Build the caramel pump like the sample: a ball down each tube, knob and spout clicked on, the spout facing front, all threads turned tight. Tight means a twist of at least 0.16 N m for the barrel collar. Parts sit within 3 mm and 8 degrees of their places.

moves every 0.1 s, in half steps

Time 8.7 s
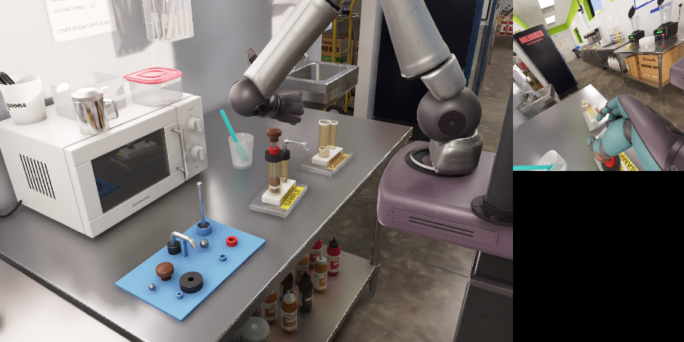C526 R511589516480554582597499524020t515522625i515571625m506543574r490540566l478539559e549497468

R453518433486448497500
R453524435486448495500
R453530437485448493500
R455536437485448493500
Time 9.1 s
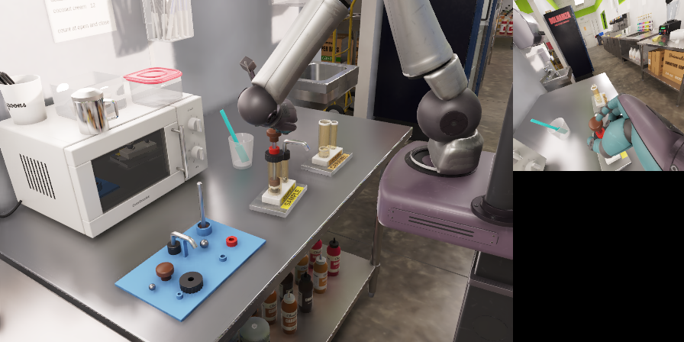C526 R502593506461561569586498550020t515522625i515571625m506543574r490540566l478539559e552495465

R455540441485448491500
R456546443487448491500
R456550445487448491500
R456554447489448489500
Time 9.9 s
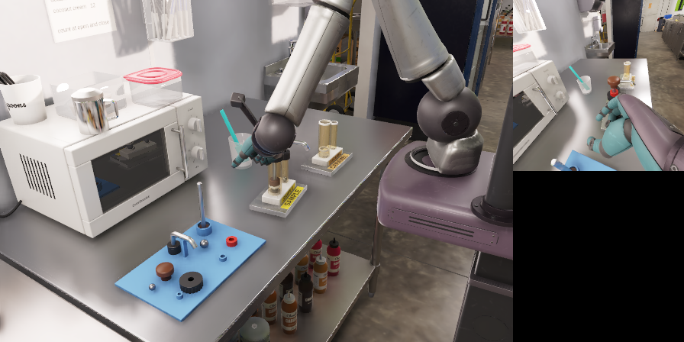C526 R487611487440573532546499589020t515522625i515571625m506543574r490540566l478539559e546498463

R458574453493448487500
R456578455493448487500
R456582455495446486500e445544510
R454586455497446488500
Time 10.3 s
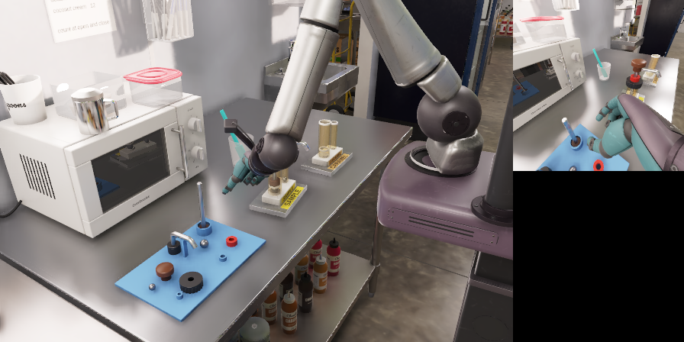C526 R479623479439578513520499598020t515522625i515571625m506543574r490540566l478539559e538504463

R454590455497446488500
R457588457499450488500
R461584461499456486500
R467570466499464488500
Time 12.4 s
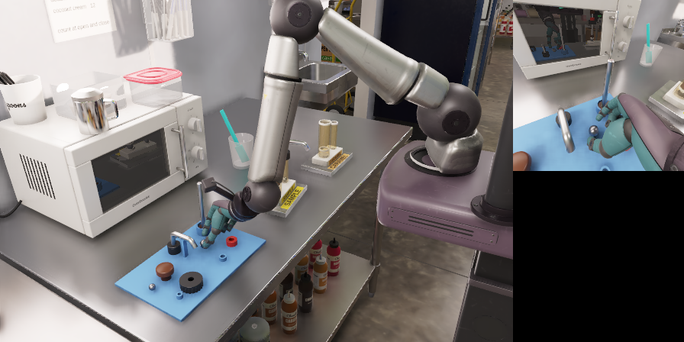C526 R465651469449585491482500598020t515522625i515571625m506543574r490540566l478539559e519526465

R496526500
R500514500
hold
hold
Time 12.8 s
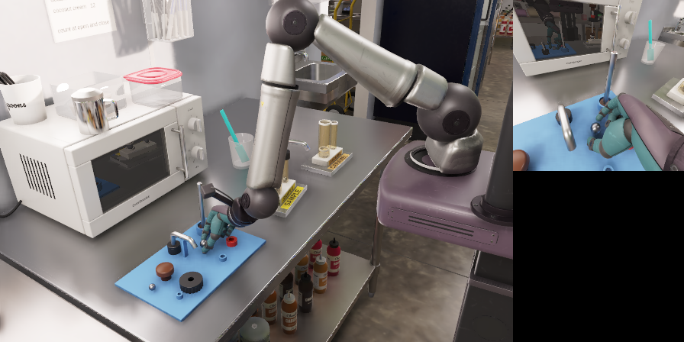C526 R464655468448585491482500598020t515522625i515571625m506543574r490540566l478539559e517529464

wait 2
Rt500506500i500496500
hold
Rt500506500i500495500
Rt500506500i500495500
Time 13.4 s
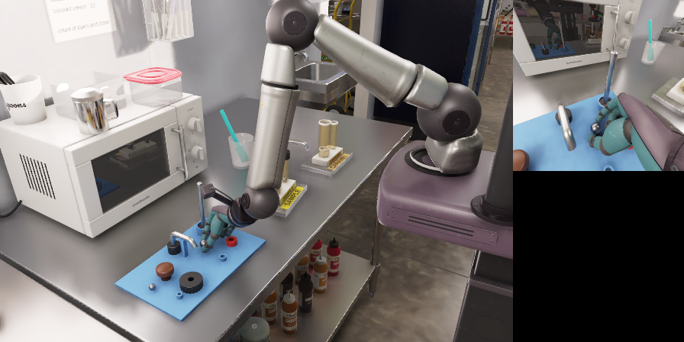C526 R464655468448585491482500598012t515528625i515567625m506543574r490540566l478539559e517529464

Ri500495500
Rt500505500i500495500
Rt500503499i500497499
Rt500505498i500496498m500500498r500500498l501500498
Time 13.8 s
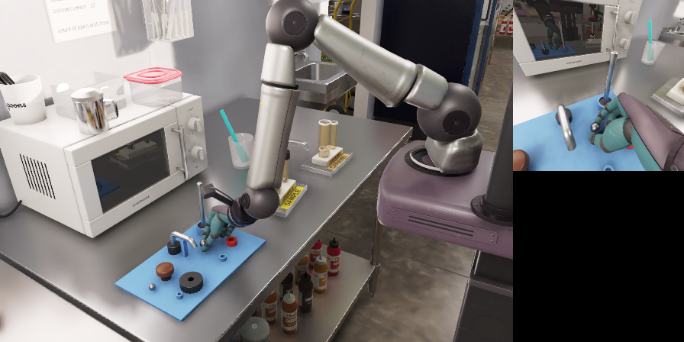C526 R464655468448585491482500598008t515531625i515565626m506543574r490540566l478539559e517529464

R502490502t500507498i501494498m500500497r500500497
R502474502i501494499m500500497l501500497
R502458502m500500497r500500497
R502448500e528458504
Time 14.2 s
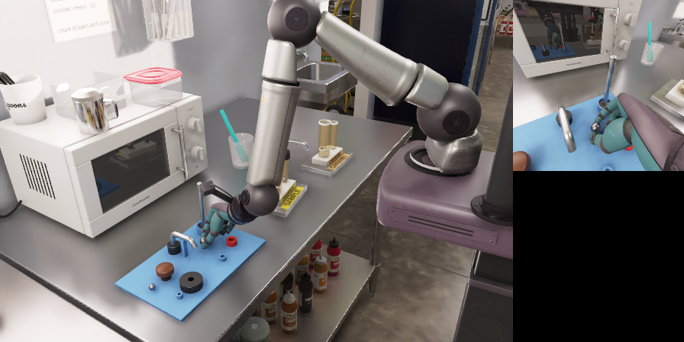C526 R464652468448585491482500598008t515531625i515565626m506543571r490540563l479539556e518527464

R502452500m500500497r500501498l500501499e526464504
R502466500e518476505
hold
hold
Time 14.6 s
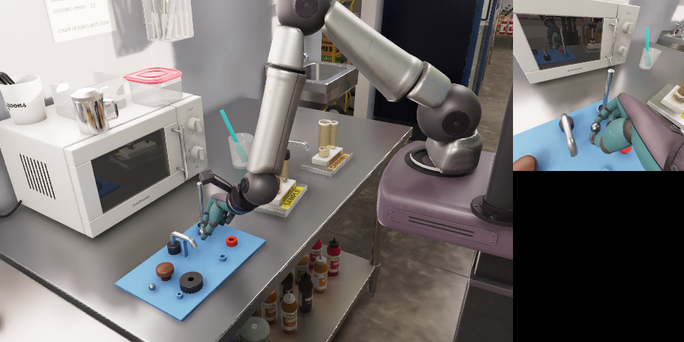C526 R464646468448585491482500598008t515531625i515564626m506544568r490541561l479540555e522522465

hold
hold
R511478507500500504500
R521456512500500506500
R534422521501502510500
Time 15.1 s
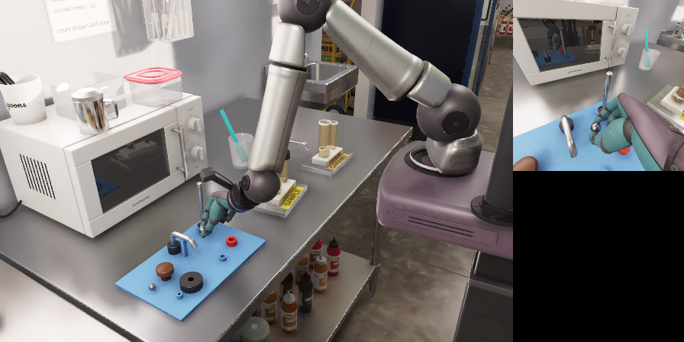C526 R465644469447585491482500598008t515531625i515564626m506544568r490541561l479540555e523520465

R544398531501504512500
R551380538501504514500e593406511
R556374546501506514500e609404512
R558372554501508514500
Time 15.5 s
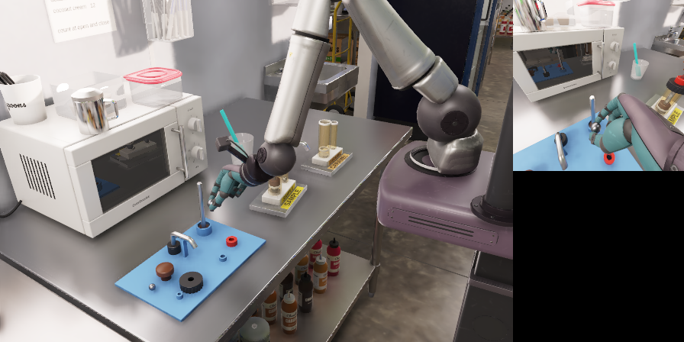C526 R471627474442581492484498599008t515531625i515564626m506544568r490541561l479540555e536506466

R561376562501510512500
R562382571501514510500
R562388579501516508500
R563400591500518506500
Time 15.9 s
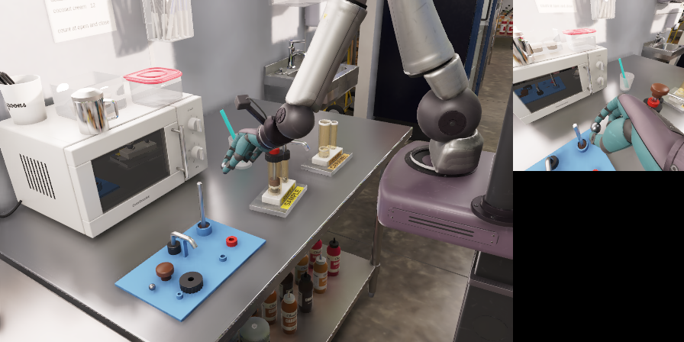C526 R480608485437577496491497600008t515531625i515564626m506544568r490541561l479540555e556493466

R564412603500520506500t502506499
R563432616500524504500
R562450624500526504500
R556470630500528502500
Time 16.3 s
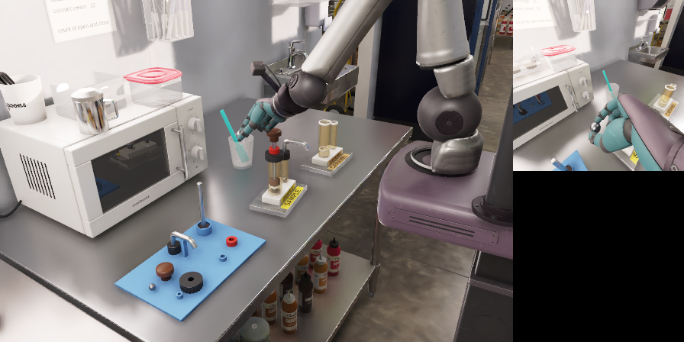C526 R489597502435576504503497600008t516531625i515564626m506544568r490541561l479540555e572487465

R555488636500530502500
R555502638500532502500
R557512638498536500500
R560518634498538500500
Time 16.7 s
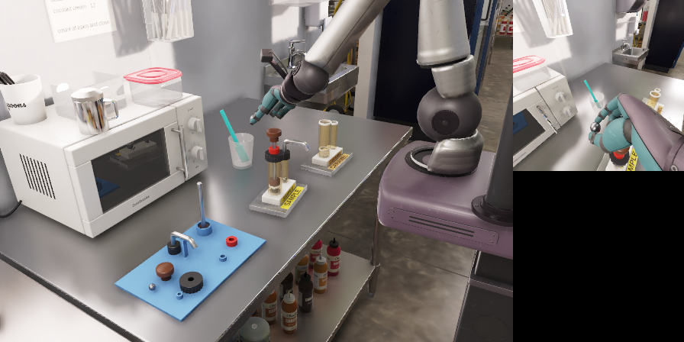C526 R497596524436575514519498598008t516531625i515564626m506544568r490541561l479540555e573488467

R566520631498540500500
R574522625498540500500
R581524620498542498500e475516546
R593526613498544498500
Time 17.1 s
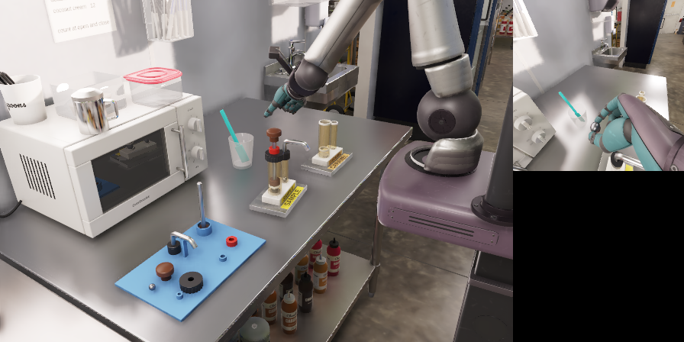C526 R506599542439575525537499593008t516531625i515564626m506544568r490541561l479540555e568490473

R600528607498544498500
R610530596498546500500
R615532585498546500500
R620536577500546500500
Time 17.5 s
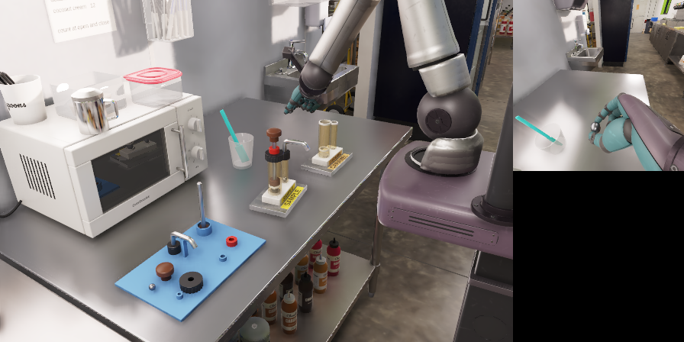C526 R523604561448576539560500580008t516531625i515564626m506544568r490541561l479540555e565493480

R622540571500544500500t499506499
R617542565500542500500
R607546558500538500500
R584546544500530500500
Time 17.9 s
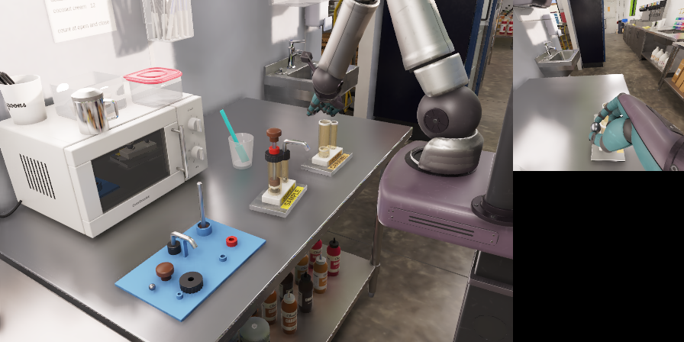C526 R542611572458576549577501564008t515531625i515564626m506544568r490541561l479540555e562497488

R558544530500520500500
R535530515
R519516507
Rt502506498
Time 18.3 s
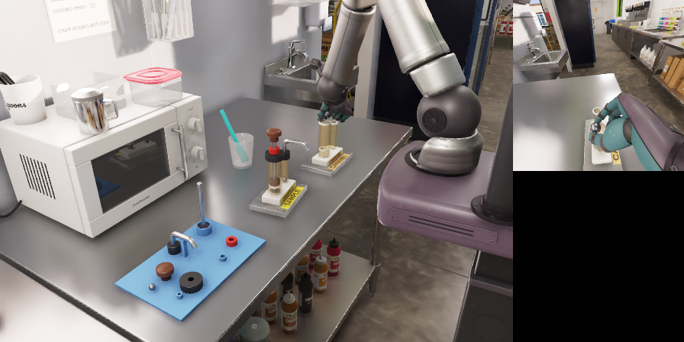C526 R549616576463576553582501557008t514531625i515564626m506544568r490541561l479540555e559500494

hold
hold
hold
hold
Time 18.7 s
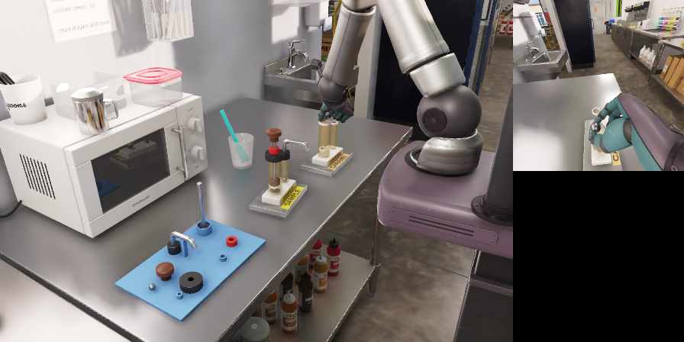C526 R549616576463576553582501557008t516531625i515564626m506544568r490541561l479540555e559500494

hold
R502500498
R502500496
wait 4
Rt500503499i500497499
R502496500t500499500i500499500
Rt500498500i500502500
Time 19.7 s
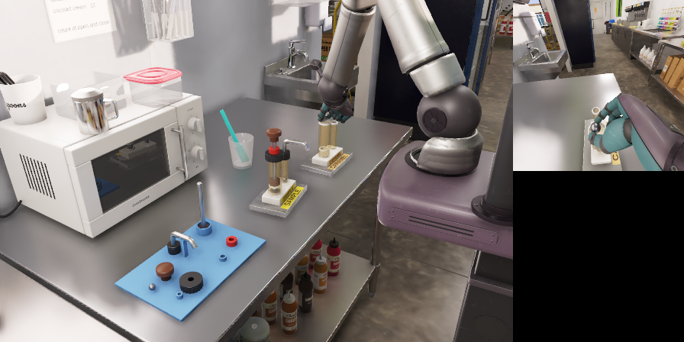C526 R549617576463577553582500557009t515530625i515565626m506544568r490541561l479540555e559500494

R502494500t500496500i500505500
R502484498t500491500i500509500m500500502r500500501l500500501
R500472498t500493500i500506500r500500502l500499502e517486485
R502454498i500502500m500501503l500499503
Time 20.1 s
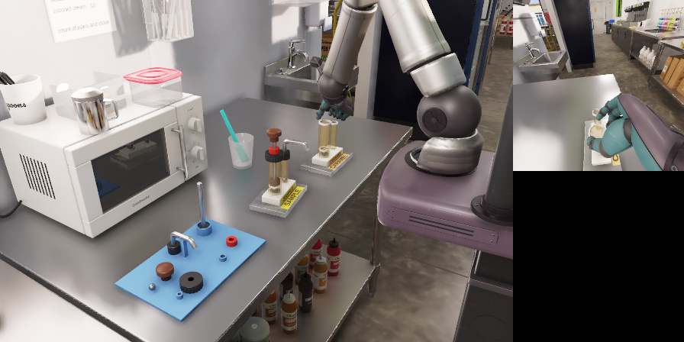C526 R549614576463576553582500557020t515523625i515573626m506543570r490541563l478540557e560499493

R502442498m500500504r500500502
R502442500r500500502
R502450500m500500502r500500502l501500501
R500466500m500500501r500500502
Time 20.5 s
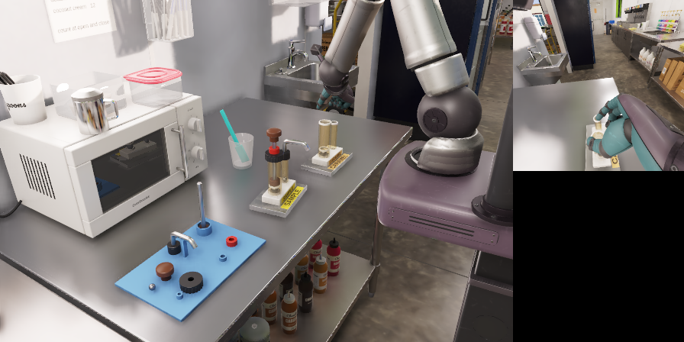C526 R549606576463576553582500557021t515522625i515572626m506543573r490541565l478539559e565495487

Rm500500501
Rl500500501
hold
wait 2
Rt500497501i500505501m500500505
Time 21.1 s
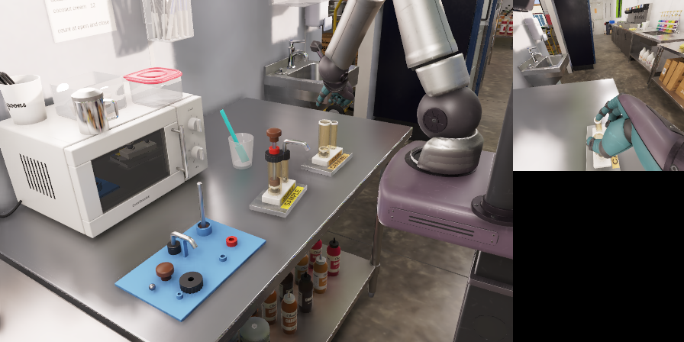C526 R549604576463577553582501557021t515522625i515572626m506543574r490541566l479539560e566494486

Rt500486501i501516501m499503520
Rt500475500i504526500m498524542
Rt500471498i506524499m499555545
Rt500478497i506518497m501554529
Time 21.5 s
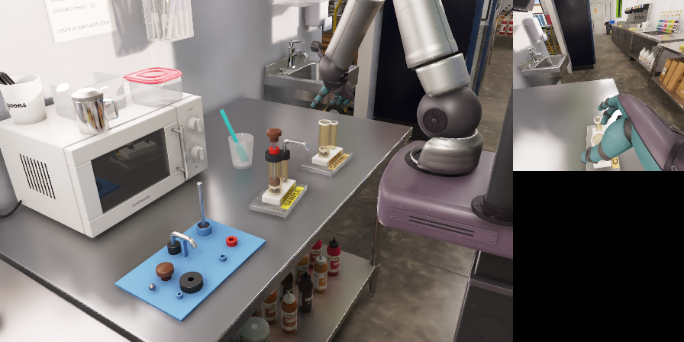C526 R549604576463576553582500557080t515494625i520600626m504579623r490541566l479539560e566494486

Ri505509498m502540509
Rm502517500
hold
R502498496t500505501i500492501m500495499
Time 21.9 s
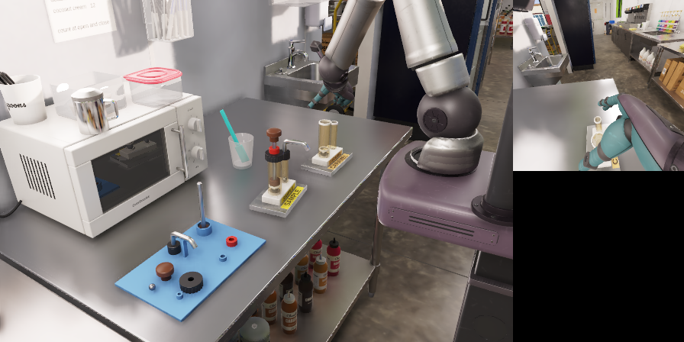C526 R549604576463577553582500557096t515488623i524606624m507605626r490541566l479539560e566494486

R493490487500504506500t500512501i500488501m500489499
R480482473499510514500t500515501i500487501m500489500
R462470455498516524500t500513500i500489500m500488500
R451464442496522532500t500512500i500489500m500488500
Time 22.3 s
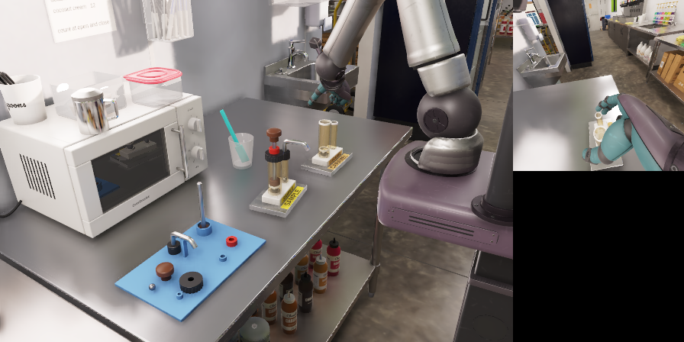C526 R545601572460574554585507552070t515504624i524589626m506590625r490541566l479539560e567493483

R443458432495526539500t500513500i500490500m500488500
R438458427495528540500t500513500i500489500m500488500
R438458427493530543500t500511500i500489500m500488500
R438462427493530543500t500509500i500488500m500488500
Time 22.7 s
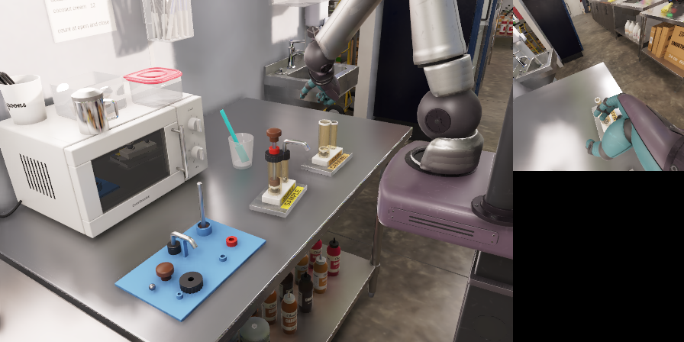C526 R536595561454566559588527539041t515519624i524575626m506575625r490541566l479539560e572489475

R438464429491530543500t500509500i500488500m500488500
R440468428491532541500t500508500i500494500m500495500
R440470428491532541500t500503500i500496500m500496500
R442472428491532541500t500503500
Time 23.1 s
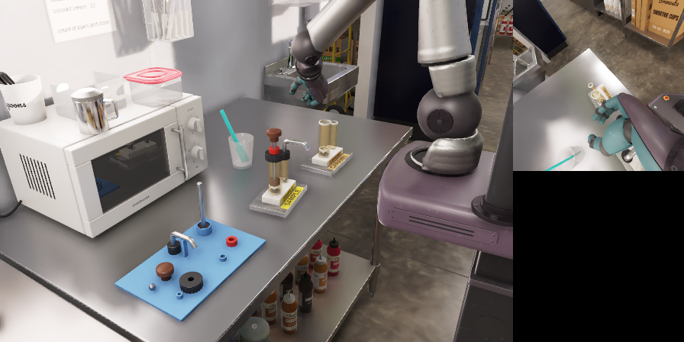C526 R526589550450558565585548522025t515526624i524566626m506567625r490541566l479539560e576487470

R442474430491532541500t500503499i500496499m500497499r500500499l500500499
R442476430489532541500t500500499i500499500m500499500r500499500l500499500
R443478432489532541500t500501500
R443482432489534539500i500501500
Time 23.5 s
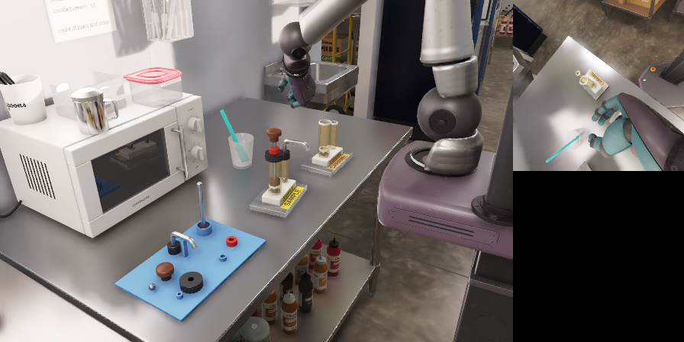C526 R517585539450550571574567505022t515528624i524565626m506565625r490540566l478538560e578486466

R445484432487534539500
R445486432487534539500l500501500
R445488432487534537500
R447492432485534537500
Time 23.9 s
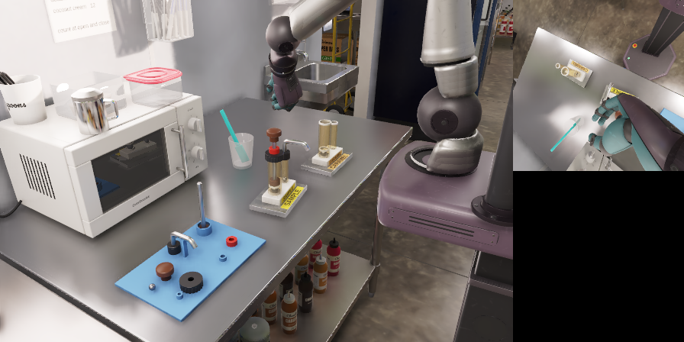C526 R508583529454546576558580487022t515528624i524565625m506565625r490540566l478539560e578486465

R447496432485534537500
R447500432485536537500
R447502432485536535500
R449506432483536533500r500501500
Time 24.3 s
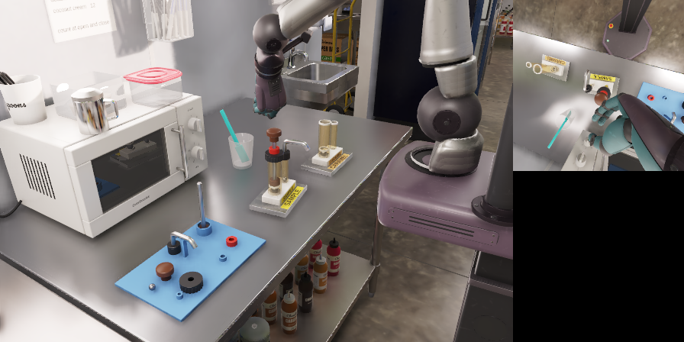C526 R499583518461544581538588471022t515528624i524565625m506565625r490540566l478539560e576487464

R449508434483536533500
R451512434481536534500
R451516436481536534500
R451520436481536534500
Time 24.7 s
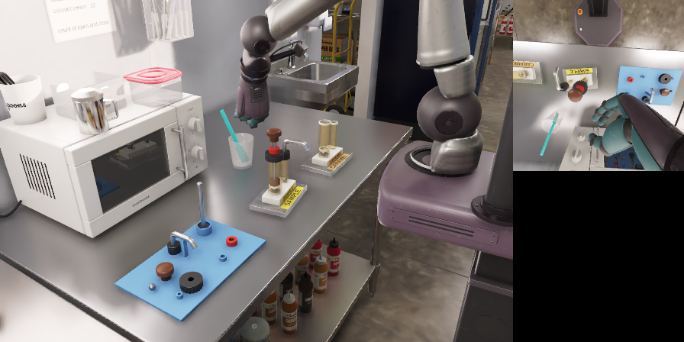C526 R492585508469546583514589456022t515528624i524565625m506565625r490541566l478539560e572487464

R453524435478536532500
R453526437478538532500
R455528437478538530500
R455530439478538530500
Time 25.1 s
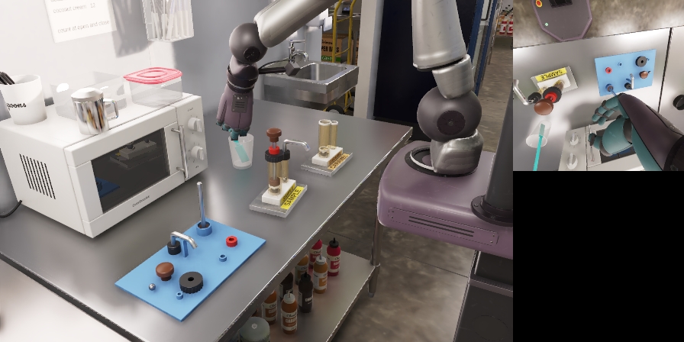C526 R484590498479551583490584446022t515528624i524565625m506565625r490541566l478539560e567489464

R455532439476538530500
R455534441476538528500
R457536441474538528500
R457536441474538526500
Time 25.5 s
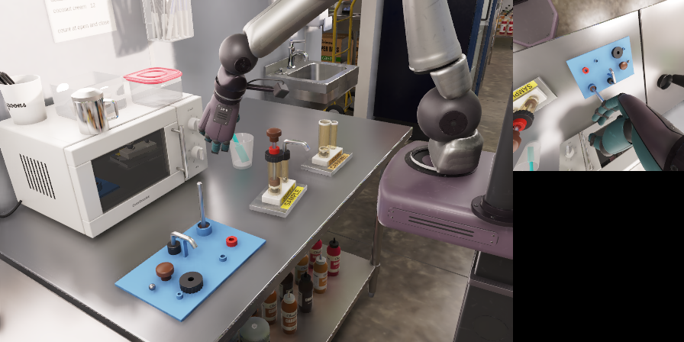C526 R478595490486558580469574441022t515528624i524565625m506565625r490541566l478539560e561491463

R460538443474538526500
R460540443474538526500
R460540443472538524500
R458542445472538524500
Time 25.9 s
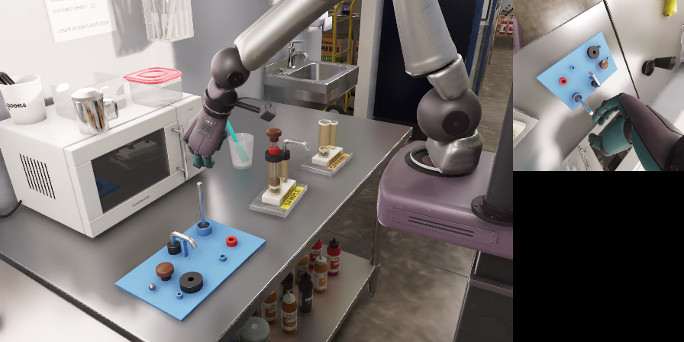C526 R471601480494568573447560440022t515528624i524565625m506565625r490541566l478539560e555493461

R458542445472538522500
R460546445472538522500
R460546445470538522500
R460548445469538520500
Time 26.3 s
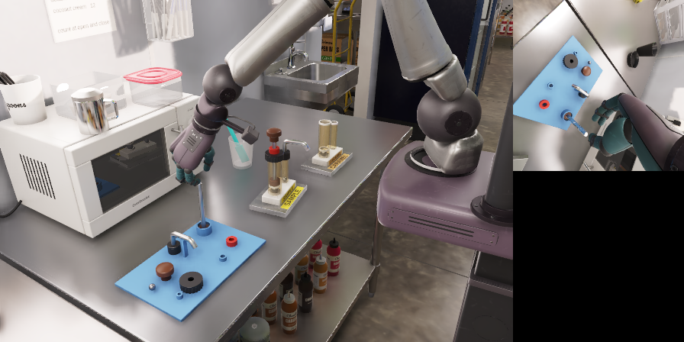C526 R464610470500579561427542446022t515529624i524565625m506565625r490541566l478539560e549496458

R460548445469538520500
R460550445469538518500
R460550443467538519500
R460554443467538517500
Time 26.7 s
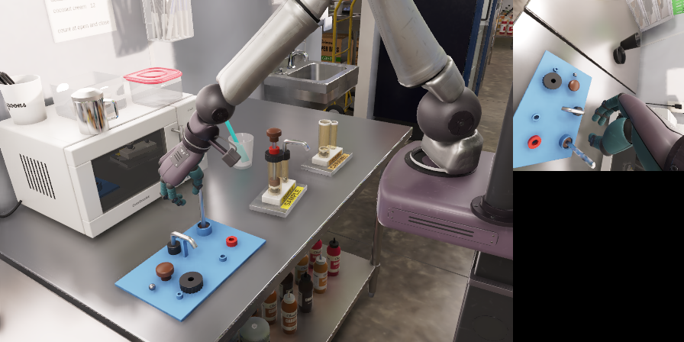C526 R458617462503588548415528455022t515529624i524565625m506565625r490541566l478539560e542501453

R460556443467538517500
R458556443467538515500
R458558443467538515500
R457560441465538515500
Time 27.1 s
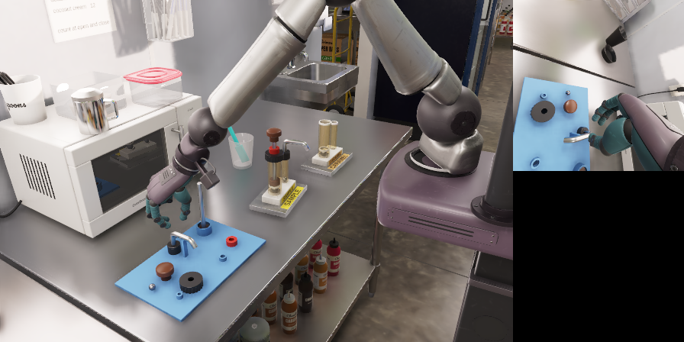C526 R450628451504596529405512472022t515529624i524565625m506565625r490541566l478539560e534508448

R457564441465538513500
R457566439465538513500
R460562443469534510500
R464558449473530508500
